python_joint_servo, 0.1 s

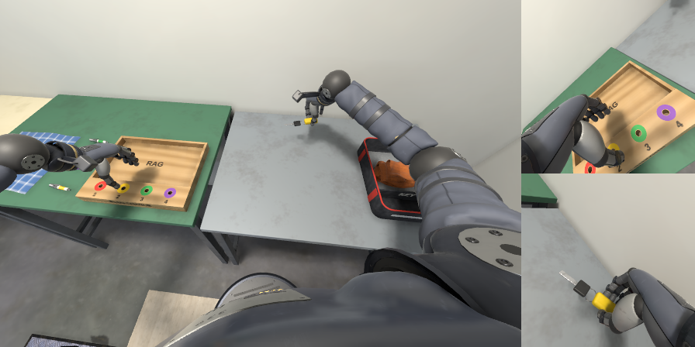R joints 52 48 -45 86 40 -74 31, 644 -362 127, -3 -10 -99, 99 -11 -2, 21, tips 16 28 124, 20 65 125, 4 64 126, -13 62 122, -28 61 109. L joints 75 70 -82 110 73 -51 17, 532 289 151, -2 0 -100, -90 44 2, 70, tips 15 -5 125, 21 -89 125, 4 -89 125, -12 -90 121, -28 -91 109. Torso joints 705. Head -15 55. Camera 120 -19 606, 55 -15 -82, -26 -97 0
right.servo_j([0.899, 0.833, -0.784, 1.498, 0.704, -1.284, 0.539])
right.gripper.move(0.021)
right.move_thumb(0.016, 0.028, 0.124)
right.move_index(0.020, 0.065, 0.125)
right.move_middle(0.004, 0.064, 0.126)
right.move_ring(-0.013, 0.062, 0.122)
right.move_little(-0.028, 0.061, 0.109)
left.servo_j([1.303, 1.223, -1.431, 1.912, 1.281, -0.884, 0.296])
left.gripper.move(0.070)
left.move_thumb(0.015, -0.005, 0.125)
left.move_index(0.021, -0.089, 0.125)
left.move_middle(0.004, -0.089, 0.125)
left.move_ring(-0.012, -0.090, 0.121)
left.move_little(-0.028, -0.091, 0.109)
torso.move(0.705)
head.move(-0.259, 0.960)

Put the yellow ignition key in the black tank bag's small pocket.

right.servo_j([0.829, 0.993, -0.781, 1.690, 0.720, -1.328, 0.623])
right.gripper.move(0.007)
right.move_thumb(0.015, 0.044, 0.119)
right.move_index(0.020, 0.056, 0.122)
right.move_middle(0.004, 0.059, 0.123)
right.move_ring(-0.013, 0.060, 0.121)
right.move_little(-0.028, 0.062, 0.109)
left.servo_j([1.302, 1.224, -1.431, 1.913, 1.279, -0.884, 0.297])
left.move_ring(-0.012, -0.089, 0.121)
